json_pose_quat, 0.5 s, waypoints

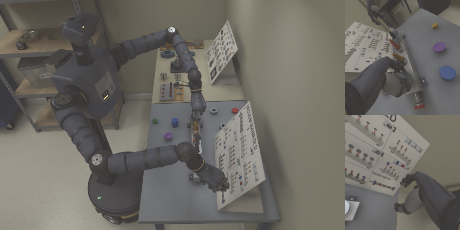R 739 -262 153, 0 0 -100, 100 3 0, 58, tips 15 11 124, 24 83 125, 6 84 125, -10 40 66, -21 39 60. L 538 153 87, 0 0 -100, -46 89 0, 36, tips 20 -20 124, 24 -73 125, 5 -70 125, -10 -43 56, -22 -42 51. Base. Camera 833 -791 1062, -30 65 -69, 93 35 -7
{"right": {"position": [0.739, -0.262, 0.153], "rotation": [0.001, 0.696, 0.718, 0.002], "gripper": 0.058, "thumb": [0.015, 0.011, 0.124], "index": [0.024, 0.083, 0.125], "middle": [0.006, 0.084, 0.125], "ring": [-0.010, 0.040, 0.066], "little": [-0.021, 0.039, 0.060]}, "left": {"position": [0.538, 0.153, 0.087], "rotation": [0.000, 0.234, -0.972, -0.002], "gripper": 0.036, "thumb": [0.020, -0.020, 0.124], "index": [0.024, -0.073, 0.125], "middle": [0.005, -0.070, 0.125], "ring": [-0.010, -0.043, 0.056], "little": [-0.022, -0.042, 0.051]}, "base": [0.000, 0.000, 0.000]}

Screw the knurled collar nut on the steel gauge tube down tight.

{"right": {"index": [0.024, 0.084, 0.125], "ring": [-0.010, 0.040, 0.065]}, "left": {"position": [0.536, 0.152, 0.088], "rotation": [0.000, 0.230, -0.973, -0.002], "gripper": 0.047, "thumb": [0.020, -0.015, 0.125], "index": [0.024, -0.077, 0.126], "middle": [0.004, -0.076, 0.125], "ring": [-0.011, -0.043, 0.056]}}
